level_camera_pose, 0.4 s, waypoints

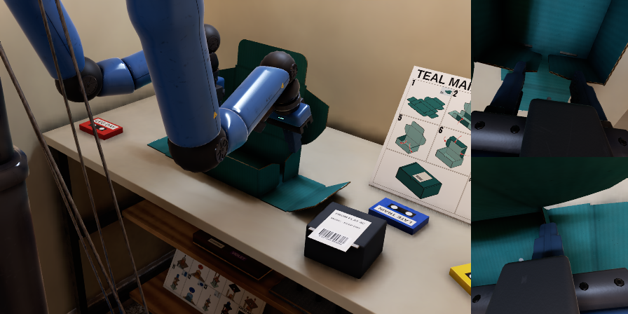R 150 583 1195, 24 93 29, 77 0 -64, 0. L -67 593 1319, 0 100 0, -65 0 -76, 59. Base. Camera 680, 1 46 89, 100 -2 0
R537646549524593529577500436000 L483648580500600500435500424059 B500500500

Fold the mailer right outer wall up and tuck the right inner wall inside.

R545644535516596521576502435020 L483651579500600500435500424060
